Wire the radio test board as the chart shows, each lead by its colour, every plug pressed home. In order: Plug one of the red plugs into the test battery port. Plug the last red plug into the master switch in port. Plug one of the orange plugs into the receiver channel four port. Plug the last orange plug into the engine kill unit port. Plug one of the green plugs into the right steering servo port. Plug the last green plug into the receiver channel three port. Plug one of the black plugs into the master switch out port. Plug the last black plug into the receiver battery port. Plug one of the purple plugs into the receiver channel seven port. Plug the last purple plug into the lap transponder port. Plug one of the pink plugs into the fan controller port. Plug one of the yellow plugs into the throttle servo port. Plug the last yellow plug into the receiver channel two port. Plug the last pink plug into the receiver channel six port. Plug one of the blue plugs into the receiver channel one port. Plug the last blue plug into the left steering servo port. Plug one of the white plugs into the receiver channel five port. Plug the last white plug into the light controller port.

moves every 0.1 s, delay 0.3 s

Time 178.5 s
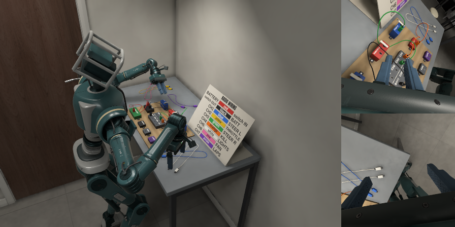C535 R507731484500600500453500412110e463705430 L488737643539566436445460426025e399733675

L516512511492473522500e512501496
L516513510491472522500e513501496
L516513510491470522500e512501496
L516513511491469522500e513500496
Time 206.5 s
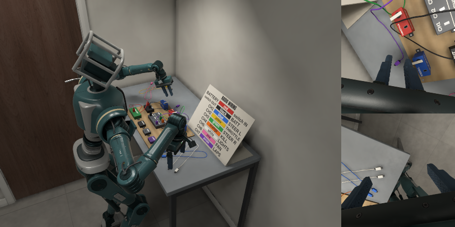C535 R507731484500600500453500412110e463705430 L498747656535594502412532535025e411718678

L517536523524515505500
L510530513516510504500
L505521506509506502500
L501512502
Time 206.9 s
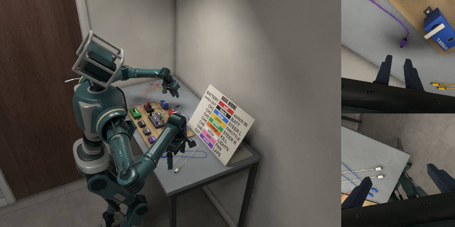C535 R507731484500600500453500412110e463705430 L507760668532590530423507564025e419719675

hold
hold
hold
L500507500
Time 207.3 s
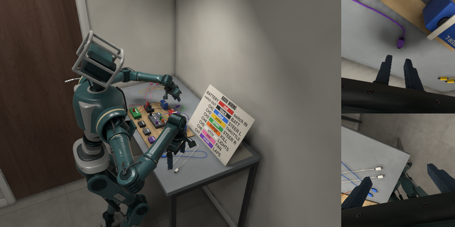C535 R507731484500600500453500412110e463705430 L509765670532588535427500568025e420720674

L501515501
L501522501500501501500
L501524500
L500521500499501500500
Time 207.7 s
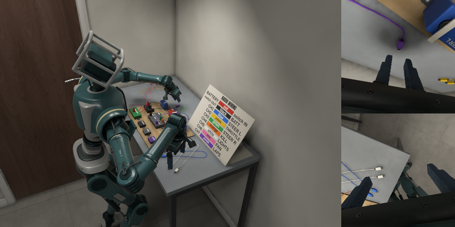C535 R507731484500600500453500412110e463705430 L509769670532588535427500568025e419721674

L500515500
L500509500
L500505500
L500502500
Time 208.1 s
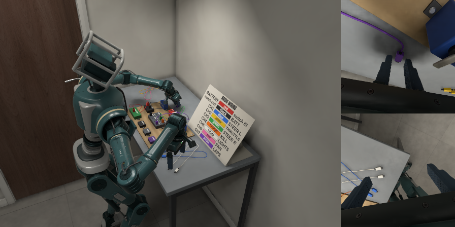C535 R507731484500600500453500412110e463705430 L509777671532588534428500569025e419725673

hold
L500500500500500500475
hold
hold
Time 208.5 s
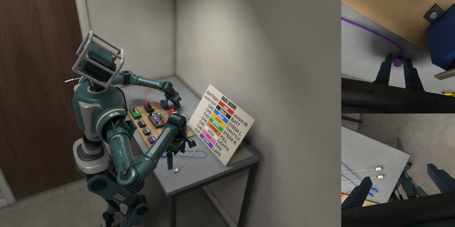C535 R507731484500600500453500412110e463705430 L509778670532588534428500569025e419725672

hold
hold
hold
hold
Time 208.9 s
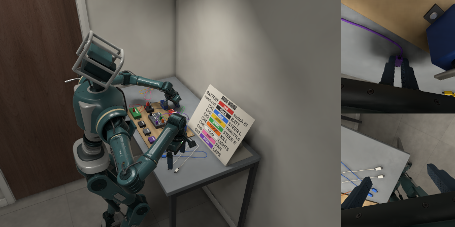C535 R507731484500600500453500412110e463705430 L509778670532588534428500569013e419725672

hold
L500493499
L500483497499501499500
L503468494495502497500
L507456489490504495500
L513448483485505494500
L517448478481506493500
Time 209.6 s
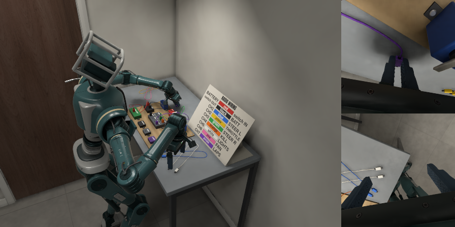C535 R507731484500600500453500412110e463705430 L509771669535589531429504570013e418723674

L520449473479505494500
L521451468478504496500
L519456461477503498500
L514461456477502500500
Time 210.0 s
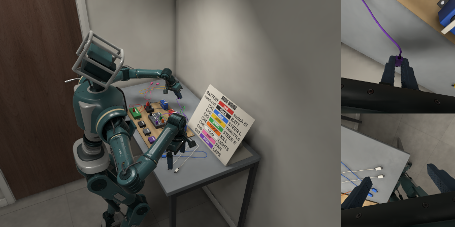C535 R507731484500600500453500412110e463705430 L516749660545589505436529571013e420716675

L508467450478501502500
L502473445478500504500
L494481442477498506500
L487487442477497508500
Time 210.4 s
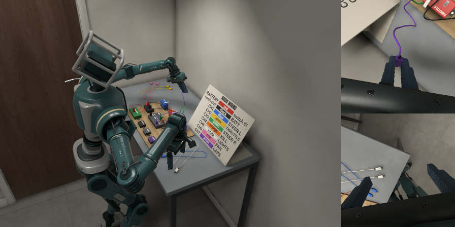C535 R507731484500600500453500412110e463705430 L522732642545585474438551559013e429713670

L479493443477496509500
L473497446478494511500
L466501448479493513500
L461504453479492514500
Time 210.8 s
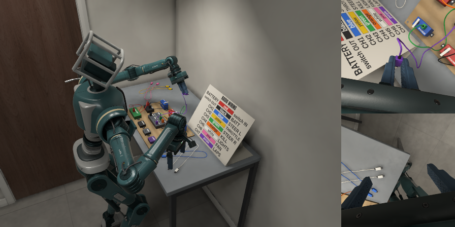C535 R507731484500600500453500412110e463705430 L519726620540578451431560540013e433717667

L453509463480491514500
L448514474481489515500
L445520482482488517500
L445526486483487518500
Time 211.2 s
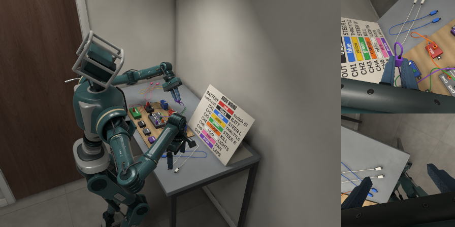C535 R507731484500600500453500412110e463705430 L505727598533566433418555513013e426726668

L451531482484486518500
L459536474485485518500
L470542468486484518500
L480544467488484517500
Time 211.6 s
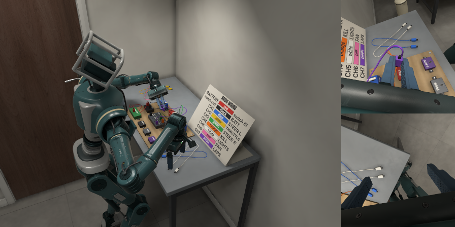C535 R507731484500600500453500412110e463705430 L482736590532555423407533485013e405736673

L488544472492488512500
L494539480496493507500
L498529489498497503500
L501517495
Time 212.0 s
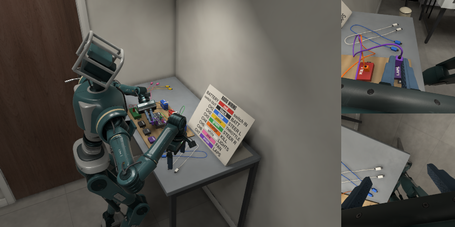C535 R507731484500600500453500412110e463705430 L470754577538548421409504459013e395747668

L501508499
hold
L500500500
hold
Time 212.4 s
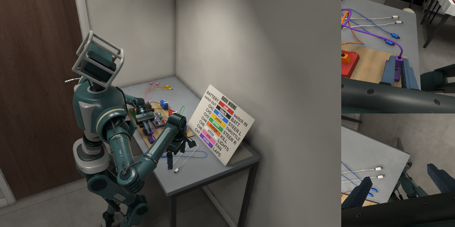C535 R507731484500600500453500412110e463705430 L470765572539547421410500456013e393751665

L500500500
L498503499
L497507499
L498508499
L499507500
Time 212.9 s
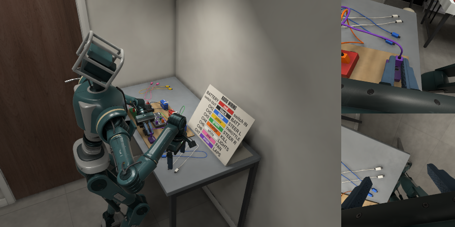C535 R507731484500600500453500412110e463705430 L470765572539547421410500456013e393751665

L500507500
L500507500
L500508500
L499508500
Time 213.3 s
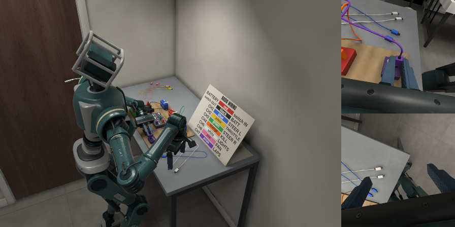C535 R507731484500600500453500412110e463705430 L469769572539547421410500456013e391752664

L500509500
L500508500
L500509500
L500506500
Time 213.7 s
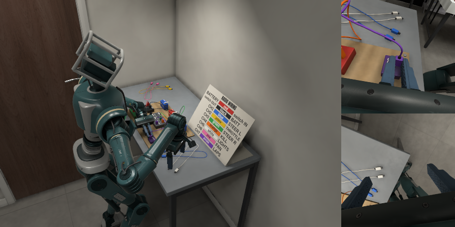C535 R507731484500600500453500412110e463705430 L469770572540546421410501456013e390752664

L500508500
L500509500
hold
hold
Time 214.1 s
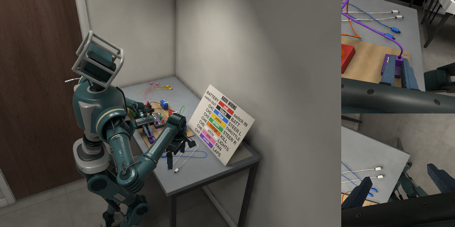C535 R507731484500600500453500412110e463705430 L469771572540546420410500456013e390752664

L500501500501500501500
hold
L500501500501500501500
hold
hold
